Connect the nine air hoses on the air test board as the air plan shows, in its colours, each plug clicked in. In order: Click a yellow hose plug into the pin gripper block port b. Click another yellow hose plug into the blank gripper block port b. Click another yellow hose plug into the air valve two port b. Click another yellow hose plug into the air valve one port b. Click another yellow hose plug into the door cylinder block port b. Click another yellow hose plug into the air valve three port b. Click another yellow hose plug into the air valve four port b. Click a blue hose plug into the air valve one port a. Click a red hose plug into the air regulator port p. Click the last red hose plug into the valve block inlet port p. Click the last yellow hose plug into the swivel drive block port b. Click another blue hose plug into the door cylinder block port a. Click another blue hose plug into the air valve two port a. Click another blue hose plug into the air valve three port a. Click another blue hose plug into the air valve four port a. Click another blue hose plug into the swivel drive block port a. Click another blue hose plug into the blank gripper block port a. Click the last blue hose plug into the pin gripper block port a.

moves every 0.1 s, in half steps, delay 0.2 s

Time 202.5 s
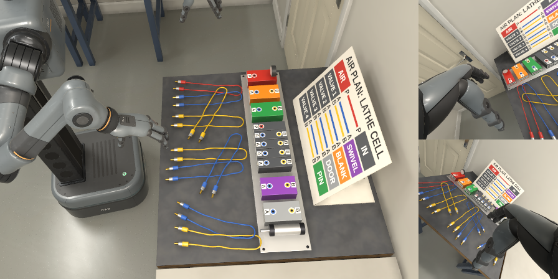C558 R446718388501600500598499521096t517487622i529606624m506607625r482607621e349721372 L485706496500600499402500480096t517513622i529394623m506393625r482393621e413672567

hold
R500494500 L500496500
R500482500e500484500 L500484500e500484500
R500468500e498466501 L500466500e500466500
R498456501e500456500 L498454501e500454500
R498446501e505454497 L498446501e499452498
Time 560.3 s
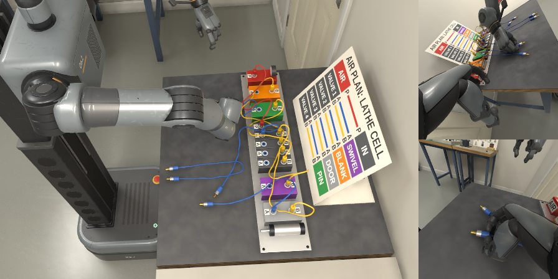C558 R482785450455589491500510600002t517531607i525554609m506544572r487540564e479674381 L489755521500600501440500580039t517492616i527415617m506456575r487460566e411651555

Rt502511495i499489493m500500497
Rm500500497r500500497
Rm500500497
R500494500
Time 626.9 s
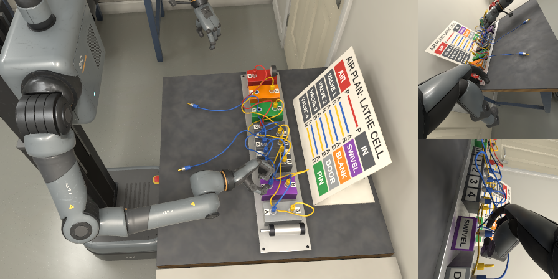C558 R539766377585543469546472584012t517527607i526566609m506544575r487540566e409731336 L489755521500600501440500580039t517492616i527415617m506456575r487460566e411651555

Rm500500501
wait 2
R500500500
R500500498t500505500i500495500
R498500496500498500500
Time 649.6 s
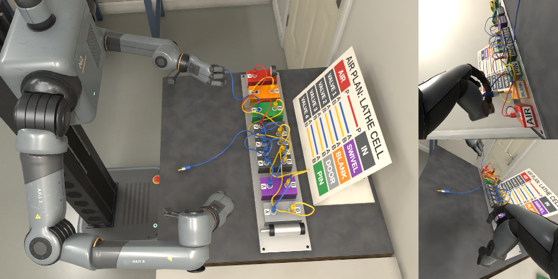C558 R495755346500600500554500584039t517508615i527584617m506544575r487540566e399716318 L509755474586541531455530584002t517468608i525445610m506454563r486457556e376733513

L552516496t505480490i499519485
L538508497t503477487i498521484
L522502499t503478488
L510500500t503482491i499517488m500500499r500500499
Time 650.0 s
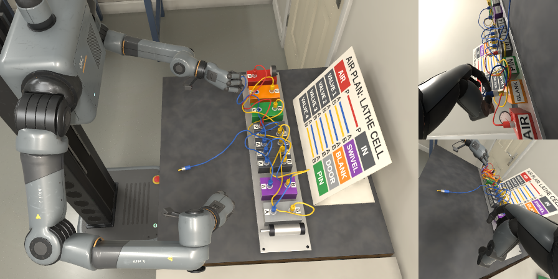C558 R495755346500600500554500584039t517508615i527584617m506544575r487540566e399716318 L521760472586541531455530584001t517467608i525445610m506454563r486457556e389737512

L502500500t503487494i499514492
Li499513492
hold
Lm500500501r500500501
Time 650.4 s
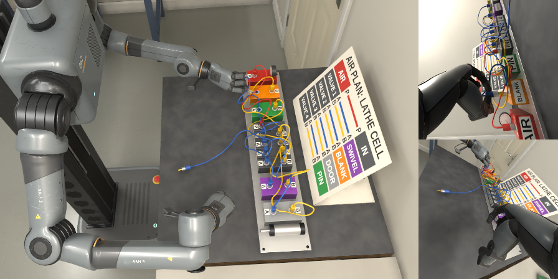C558 R495755346500600500554500584039t517508615i527584617m506544575r487540566e399717318 L522760472586541531455530584001t516467608i525445611m506454562r486457555e390737512

hold
L506498504
L512498508
L518498511
L522498511500498498500
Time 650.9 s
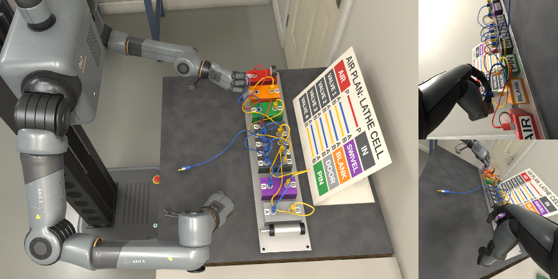C558 R495755346500600500554500584039t517508615i527584617m506544575r487540566e399717318 L523760473586541531455530584001t516467608i525445611m506454563r486457556e391737513

L528498511
L530500511500498498500
L528500509500500496500
L524500507
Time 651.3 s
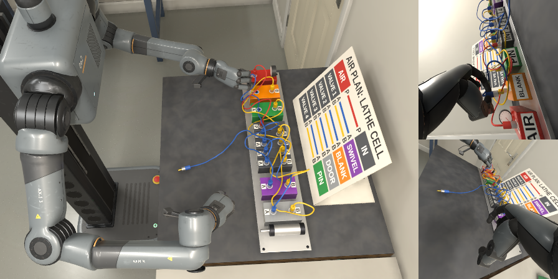C558 R495755346500600500554500584039t517508615i527584617m506544575r487540566e399717318 L529760476586540532454531583001t516467608i525445611m506454563r486457556e397736514

L520500505
L514502502
L506502500
hold
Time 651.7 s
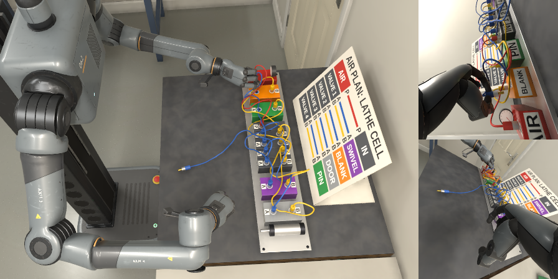C558 R495755346500600500554500584039t517508615i527584617m506544575r487540566e399717318 L534760477586539532455531584001t516467608i525445611m506454563r486457556e402735517

hold
L502502498
L502504496
L502506496500498498500
L504510496
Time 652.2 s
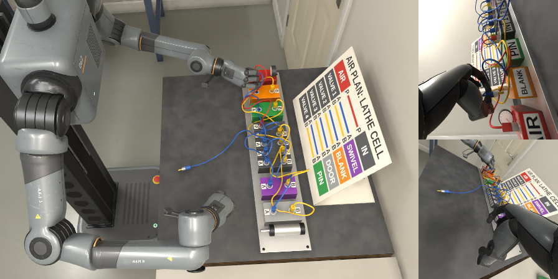C558 R495755346500600500554500584039t517508615i527584617m506544575r487540566e399717318 L534760476586539532455531584001t516467608i525445611m506454563r486457556e402735516

L504512496
L502510498
L500510500
L500506500
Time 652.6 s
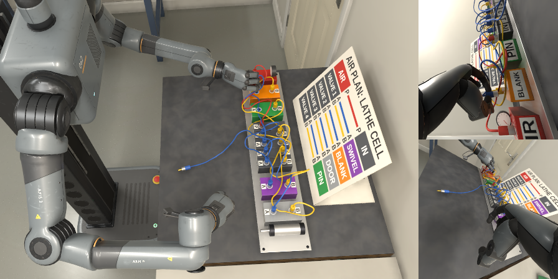C558 R495755346500600500554500584039t517508615i527584617m506544575r487540566e399717318 L535763475586539533454532583001t516467608i525445611m506454563r486457556e403736515

L498504494
L498502488
L498500486
L498500488
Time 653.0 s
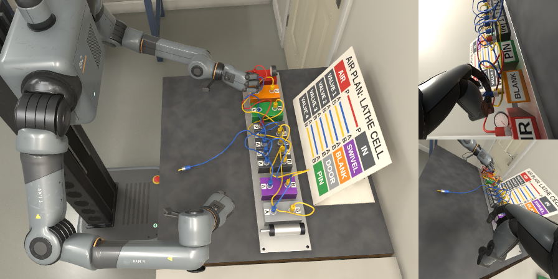C558 R495755346500600500554500584039t517508615i527584617m506544575r487540566e399717318 L535764474586538533455532583001t516467608i525445611m506454563r486457556e403736515

L498500492
hold
L500504500
L500508500
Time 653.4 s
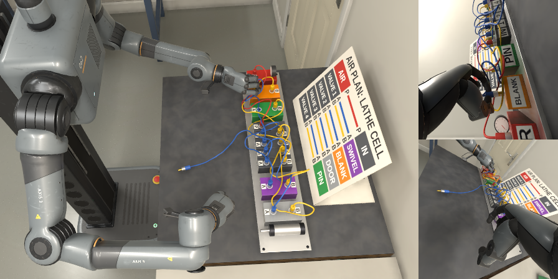C558 R495755346500600500554500584039t517508615i527584617m506544575r487540566e399717318 L534764473586538533454532583001t516467608i525445611m506454563r486457556e403737513

L500508500
L500508500
hold
Lt504485493i499515490
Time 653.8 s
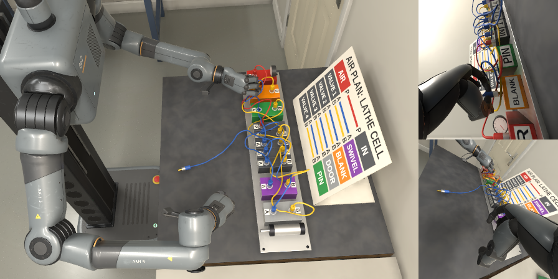C558 R495755346500600500554500584039t517508615i527584617m506544575r487540566e399716318 L534765472586538533455532583001t515467608i525445611m506454563r486457556e403737513

Lt504482491i499517488
Lt505480490i499519486
Lt505477487i498522483
L498510502496500500500t506475485i498523481
L498518504492500498500
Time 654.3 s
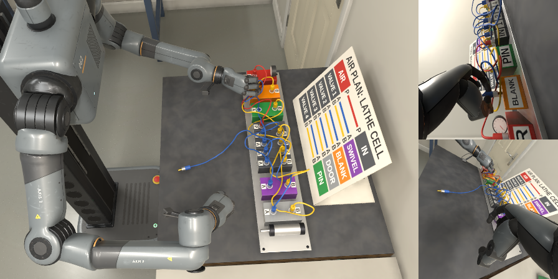C558 R495755346500600500554500584039t517508615i527584617m506544575r487540566e399717318 L534765472586538532455532583001t515467608i525445611m506454563r486457556e403737513

L496524508492500498500i498524481
L494530510492500498500e507492520
L494536510e506494514
L494542512e506494510
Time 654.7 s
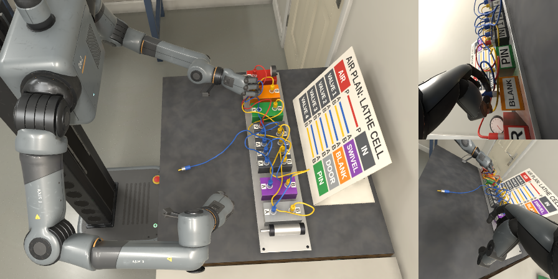C558 R495755346500600500554500584039t517508615i527584617m506544575r487540566e399717318 L534767473587538530455538581000t513465607i525444611m506454563r486457556e405735517

L494546512e504496508
L495548514e502498506
R504500506 L495540516
Lt511479487i498527479
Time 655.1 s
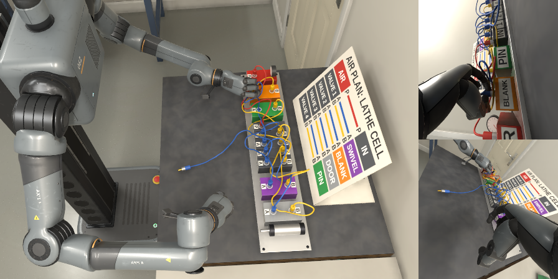C558 R494755345500600500554500584039t517508615i527584617m506544575r487540566e399717318 L534769473588537529457540581000t510462606i525443611m506454563r486457556e407734518

L496528510
L498516504
L500510502
L502506500
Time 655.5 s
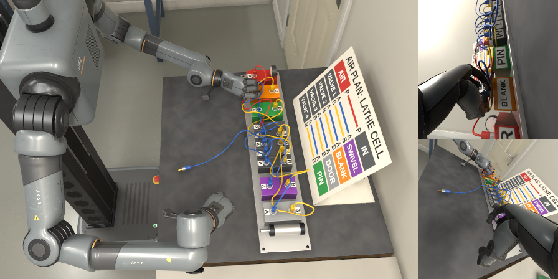C558 R495755346500600500554500584039t517508615i527584617m506544575r487540566e399717318 L534769473588537529456540580000t510462606i525443612m506454563r486457556e406735517

R500498500 L502504498
hold
hold
R500502498 L500506500
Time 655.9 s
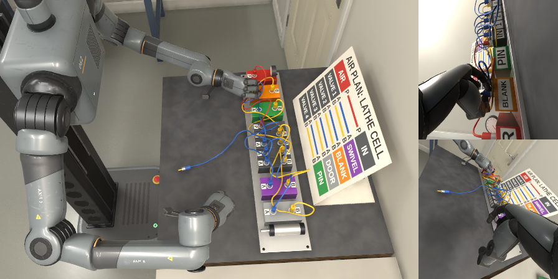C558 R495755346500600500554500584039t517508615i527584617m506544575r487540566e400717318 L534769472587538530455539581000t510463607i525444612m506454563r486457556e406735516

hold
Li498525481m500501500
L500504500t508488495i499516489m500501503r500501502
Lt506507505i501493502m500500506r500501505
R502500502 L500502500t503522508i502474505m500502508r500502508
